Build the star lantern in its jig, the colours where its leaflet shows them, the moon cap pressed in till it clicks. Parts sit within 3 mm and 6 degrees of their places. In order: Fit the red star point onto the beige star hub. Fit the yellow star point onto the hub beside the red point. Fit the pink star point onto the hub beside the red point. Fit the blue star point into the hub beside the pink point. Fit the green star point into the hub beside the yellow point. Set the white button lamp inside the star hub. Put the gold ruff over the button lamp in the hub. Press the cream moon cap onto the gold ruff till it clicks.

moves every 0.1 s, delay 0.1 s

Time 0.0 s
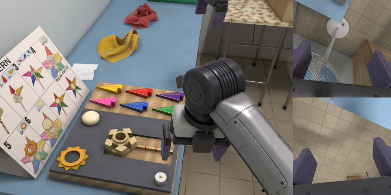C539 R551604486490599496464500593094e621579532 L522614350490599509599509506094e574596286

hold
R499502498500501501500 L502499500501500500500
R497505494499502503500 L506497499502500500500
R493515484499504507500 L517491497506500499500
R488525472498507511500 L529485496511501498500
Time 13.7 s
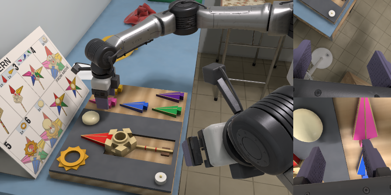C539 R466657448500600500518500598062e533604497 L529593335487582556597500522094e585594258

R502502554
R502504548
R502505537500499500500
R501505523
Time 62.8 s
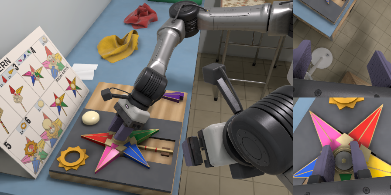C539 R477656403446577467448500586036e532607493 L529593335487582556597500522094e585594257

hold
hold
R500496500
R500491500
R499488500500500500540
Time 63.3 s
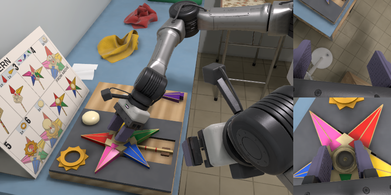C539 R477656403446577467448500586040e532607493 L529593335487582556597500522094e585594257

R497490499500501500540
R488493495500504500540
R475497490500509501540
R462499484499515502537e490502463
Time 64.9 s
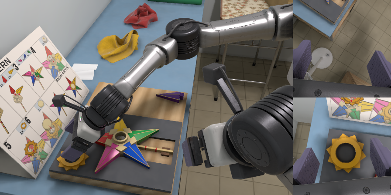C539 R446653390433574492488500599085e527607456 L529593335487582556597500522094e585594258

R492512498
R494520499
R497524500
R499522500
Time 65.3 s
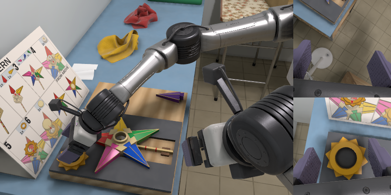C539 R443658390434574492488500599079e528611452 L529593335487582556597500522094e585594258

R499514500
R500508500
hold
R500501500
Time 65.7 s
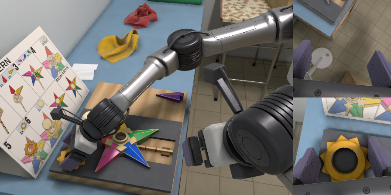C539 R443664390433574492488500599079e529613451 L529593335487582556597500522094e585594258

hold
R500500500500500500460
R500500500500500501460
R500500500500500501460
hold
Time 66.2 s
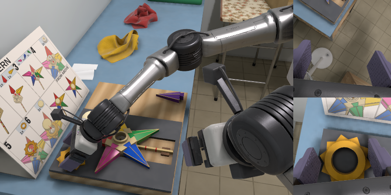C539 R443664390433574492489500599079e529613451 L529593335487582556597500522094e585594258

R500500500500500499460
R500500500500500499490
R500500500500500500490
R500500500500500500490
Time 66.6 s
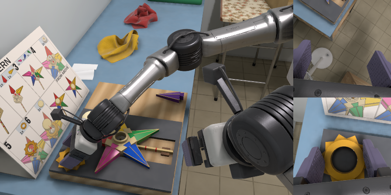C539 R443664390433574492488500599064e529613451 L529593335487582556597500522094e585594258

hold
hold
hold
hold
R500493500
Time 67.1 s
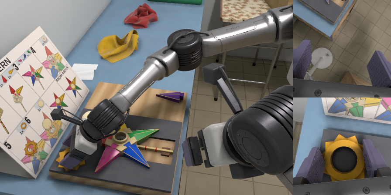C539 R443664390433574492488500599064e529613451 L529593335487582556597500522094e585594258

R500484500
R500474500
R503471502
R513478506
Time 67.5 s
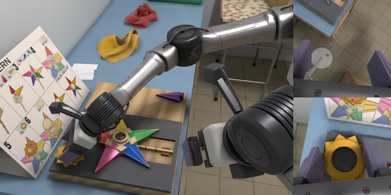C539 R443655390433574492488500599064e528608454 L529593335487582556597500522094e585594258

R524489511500501500500
R537497517500502500500
R547500520500503500500
R552501522500503500500
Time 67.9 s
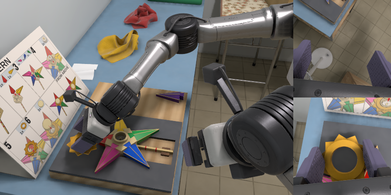C539 R454652395433574493490500600064e527606465 L529593335487582556597500522094e585594258

R551501522500503499500e505497540
R543501519
R533502514501502499500
R519504508
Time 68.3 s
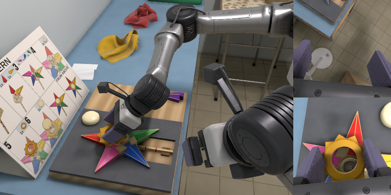C539 R475652404433574496494500600064e529605483 L529593335487582556597500522094e585594258

R508505503500501500500
R502505501
R500504500
hold
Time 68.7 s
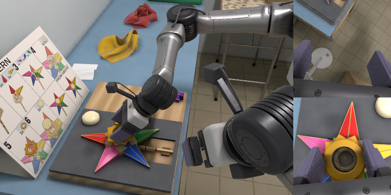C539 R477653405433574496495500600064e529606484 L529593335487582556597500523094e585594258

R500501500
hold
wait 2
R500502500
R500504500
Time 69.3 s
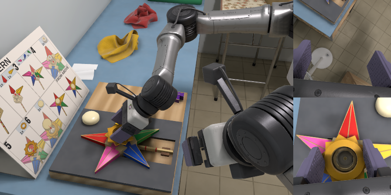C539 R477654405433574496495500600064e530607484 L529593335487582556597500522094e585594258

R500505500
R500505500
R500505500
R500505500
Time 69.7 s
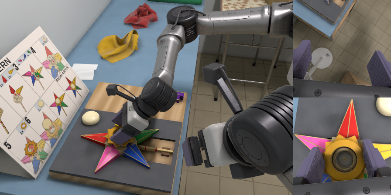C539 R477655405433574497495500600064e530608484 L529593335487582556597500522094e585594258

R500505500
R501505500
R501504500
hold
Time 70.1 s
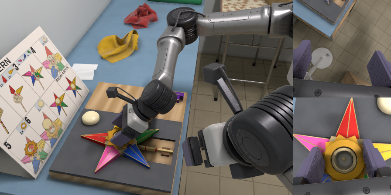C539 R477658405433574497495500600064e530609484 L529593335487582556597500522094e585594258

hold
R500500500500500500511
hold
hold
hold
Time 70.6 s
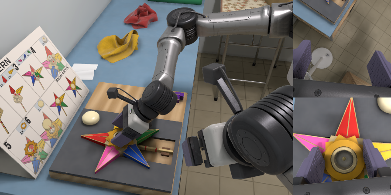C539 R477658405432574497495500600067e530609484 L529593335487582556597500522094e585594258

hold
hold
R499499500
R500492500
R500485500
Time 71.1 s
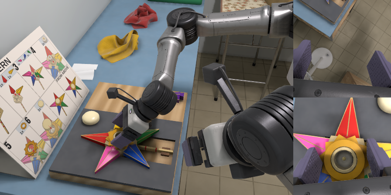C539 R477658405433574497495500600075e530609484 L529593335487582556597500522094e585594258

R498482502
R494485506500499499500
R485490516500496499500
R475497527500493499500e505490522
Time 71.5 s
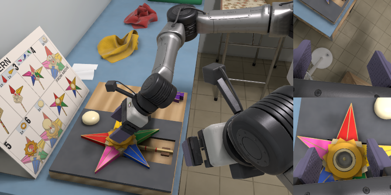C539 R475651406433574496493500600075e530605487 L529593335487582556597500522094e585594258

R466500537500490499500
R462500541500489499500
R462500541500489500500
R467501536500490500500
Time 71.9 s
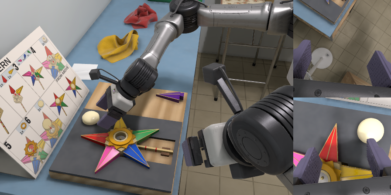C539 R463651419435575488482500598075e532603495 L529593335487582556597500522094e585594258

R477501526500493500500
R487501514
R495501505500499500500
hold
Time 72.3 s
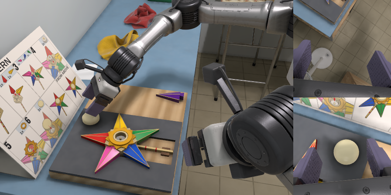C539 R453651430437575482472500596075e534603500 L529593335487582556597500522094e585594258

hold
hold
R496502499500500500493
R493505497
R493513496
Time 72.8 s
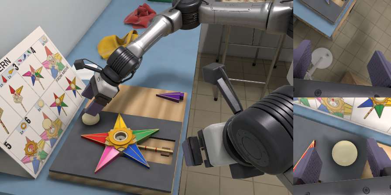C539 R452652430437575481471500596075e534603499 L529593335487582556597500522094e585594258

R495521498
R497524500
R499521500e500509496
R500514499e500505497
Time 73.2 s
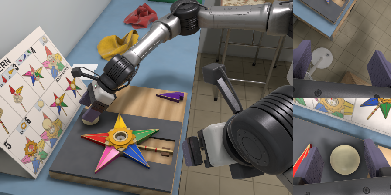C539 R450659429437575481471500596068e534607497 L529593335487582556597500522094e585594258

R500508500e500502499
hold
hold
hold
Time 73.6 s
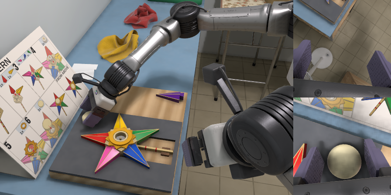C539 R450663429437575481471500596068e533609496 L529593335487582556597500522094e585594258

R500500500500500500460
R500500500500500500460
R500500500500500500460
hold
R500500500500500500460
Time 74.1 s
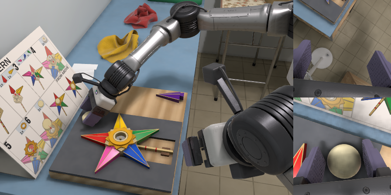C539 R450663429437575481471500596055e533609496 L529593335487582556597500522094e585594258

R500500500500500500490
R500500500500500500490
R500500500500500500490
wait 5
R500493500
R500485500
R501474499
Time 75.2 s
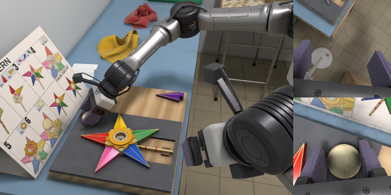C539 R450661429437575481471500596054e533607496 L529593335487582556597500522094e585594258

R503470497
R511477489
R520489480
R530497470
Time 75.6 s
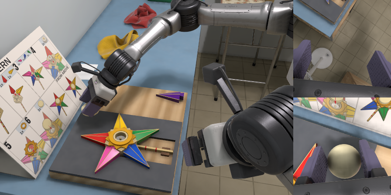C539 R453651427437575481471500596054e533603497 L529593335487582556597500522094e585594258

R537500464e497499492
R540501461e495499487
R538500463
R532500469
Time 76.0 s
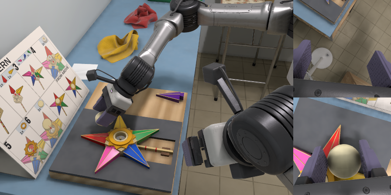C539 R468651412437575481471500596054e532603493 L529593335487582556597500522094e585594258

R524500477
R514503486
R506504494
R501505499
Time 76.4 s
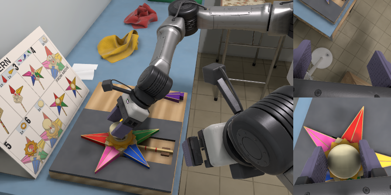C539 R476651404437575481471500596054e531604490 L529593335487582556597500522094e585594258

R500503500
R500502500
hold
hold
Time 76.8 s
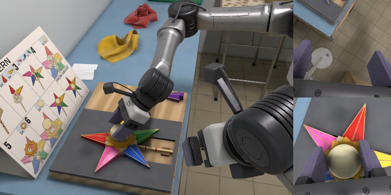C539 R477653404437575481471500596054e531605489 L529593335487582556597500522094e585594258

hold
R500502500
R500504500
R500505500
R500505500
R500505500
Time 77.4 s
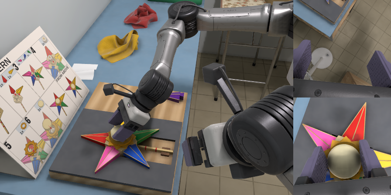C539 R477654404437575481471500596054e531606489 L529593335487582556597500522094e585594258

R500505500
R500506500
R500506500
R500508500
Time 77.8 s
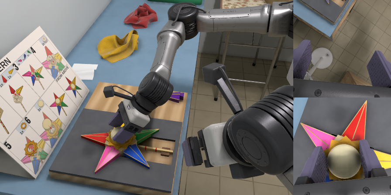C539 R477656404437575481471500596054e531607489 L529593335487582556597500522094e585594258

R500510500
R500511500
R500513500500500499500
hold
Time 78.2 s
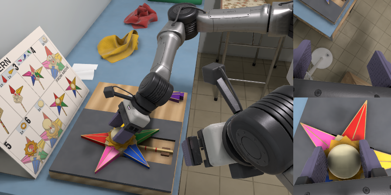C539 R477656404437575481471500596054e531607489 L529593335487582556597500522094e585594258

hold
R500510500
R500507500
R500503500
R500501500
R500500500
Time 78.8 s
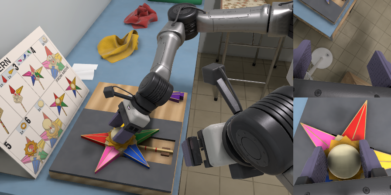C539 R477656404437575481471500596054e531608489 L529593335487582556597500523094e585594258

hold
hold
R500500500500500500511
hold
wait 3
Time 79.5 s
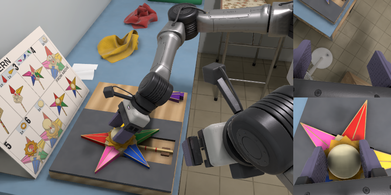C539 R477656404437575481471500596057e531608489 L529593335487582556597500522094e585594258

hold
R500497500e499494499
R500491500
R500481500500500500529
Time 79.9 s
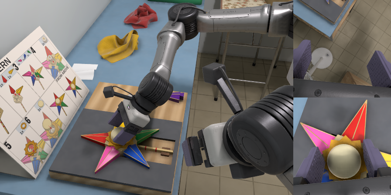C539 R477656404437575481471500596065e531607489 L529593335487582556597500522094e585594258

R502472501
R507465502
R514463505
R518464506e503477512 Le499500500
